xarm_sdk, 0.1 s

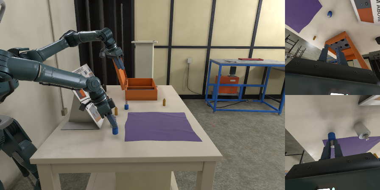R 630 8 65, 38 16 -91, -38 92 0, 12. L 572 370 261, 31 33 -89, -75 66 -1, 26. Base. Camera 855 -703 441, -13 94 -31, 99 14 1
right.set_servo_cartesian([630.3, 8.1, 65.0, 179.8, 24.6, -157.6])
right.set_gripper_position(96)
left.set_servo_cartesian([572.4, 370.4, 260.9, -179.1, 26.7, -130.8])
left.set_gripper_position(203)
base.move(0.0, 0.0, 0.0)

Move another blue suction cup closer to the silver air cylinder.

right.set_servo_cartesian([631.3, 7.3, 51.2, 180.0, 24.9, -157.5])
right.set_gripper_position(0)
left.set_servo_cartesian([560.6, 382.0, 313.5, -179.3, 27.4, -131.4])
base.move(-0.1, 0.1, 0.0)
